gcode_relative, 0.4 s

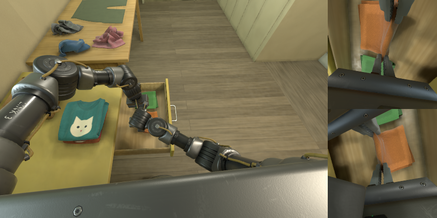R 476 78 757, 36 8 -93, -5 -99 -10, 8. L 574 76 755, 6 -12 -99, 4 99 -12, 8. Base. Head -6 57. Camera 119 -7 1455, 54 -5 -84, -10 -100 0

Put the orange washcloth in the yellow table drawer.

T1 G91 G1 X-0.3 Y18.5 Z-24.2 A2.7 B0.1 C0.1 S5.9
T2 G91 G1 X-0.2 Y18.2 Z-25.3 A6.9 B0.0 C0.0 S6.3
